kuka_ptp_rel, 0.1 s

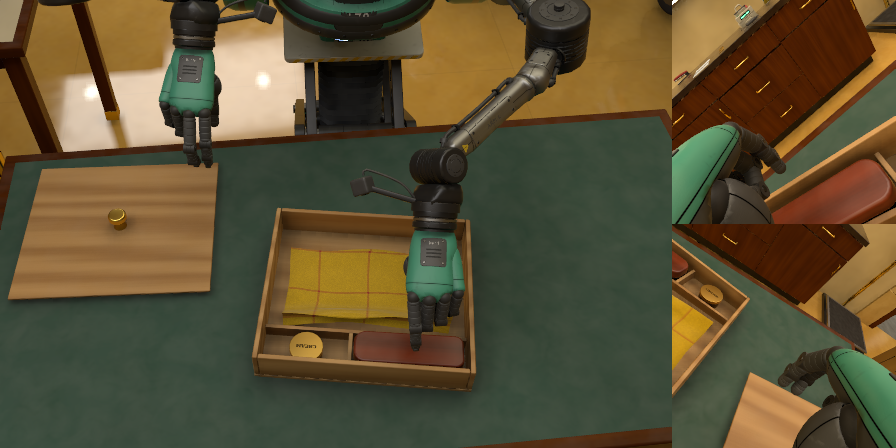R joints 120 75 -81 129 -104 89 -119, 478 -252 199, 0 0 -100, 99 -15 0, 70, tips 15 7 124, 24 92 126, 6 92 125, -10 40 66, -21 39 59. L joints 109 19 -99 66 58 -50 56, 755 38 95, 22 -4 -97, -97 10 -22, 38, tips 15 -10 124, 15 -83 125, 6 -43 74, -10 -41 66, -21 -39 60. Torso joints 155. Base. Camera 1313 -103 1008, -63 3 -78, 5 100 0

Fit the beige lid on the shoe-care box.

R: PTP_REL {A1 -0.84, A2 0.85, A3 -0.63, A4 -0.04, A5 -1.81, A6 0.81, A7 1.42}
R: GRIP(61.9)
R: SET_thumb({thumb_x 0.0, thumb_y 5.4, thumb_z 0.2})
R: SET_middle({middle_x 0.0, middle_y 1.3, middle_z 0.0})
L: PTP_REL {A1 0.92, A2 3.14, A3 0.55, A4 3.91, A5 1.21, A6 -1.83, A7 -0.87}
L: GRIP(38.2)
